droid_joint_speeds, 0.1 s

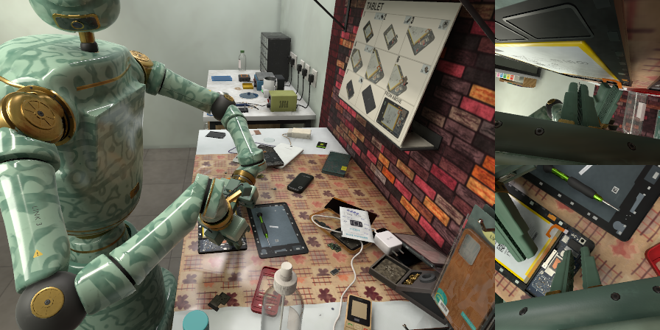R joints 46 45 -47 120 86 -94 24, 472 -148 21, 22 38 -90, 87 -49 1, 12. L joints 76 22 -92 87 142 -47 112, 431 -93 32, -31 -84 -44, 94 -35 1, 2. Torso joints 223. Base. Camera 552 -714 553, -8 87 -48, 100 10 1

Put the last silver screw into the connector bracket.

[0.00, 0.00, 0.00, 0.00, 0.00, 0.00, 0.00, 0.89, -0.01, -0.02, 0.00, -0.02, 0.00, 0.00, -0.01, 0.96, 0.000, 0.000, 0.000, 0.00]
